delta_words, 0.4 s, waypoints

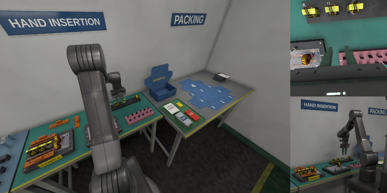R -209 564 645, -1 100 0, 86 1 52, 32. Base. Camera 701, 0 62 78, 100 0 0

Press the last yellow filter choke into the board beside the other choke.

R right 79 down 11 away 126 tipaway 0 B500500500
